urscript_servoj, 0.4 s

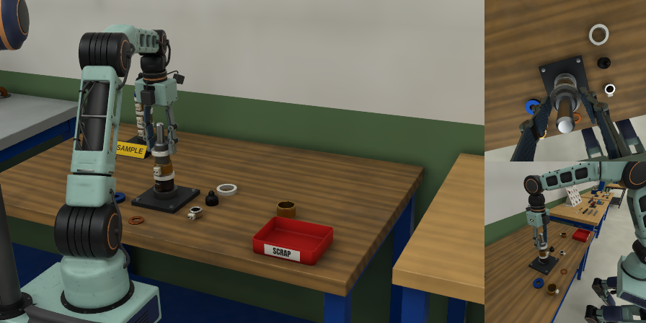R joints -16 27 2 77 -1 76 19, 549 162 165, 0 0 -100, -2 -100 0, 57. Torso joints 218. Base. Camera -905 -822 818, 82 42 -38, 44 -90 -4
servoj([-0.2794, 0.4733, 0.0352, 1.3459, -0.0181, 1.3188, 0.3397])
rq_move(150)
set_torso([0.218])
set_base([0.000, 0.000, 0.0000])

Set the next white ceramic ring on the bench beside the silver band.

servoj([-0.2778, 0.4558, 0.0361, 1.1307, -0.0170, 1.5530, 0.3347])
rq_move(161)
set_base([0.000, 0.000, 0.0002])
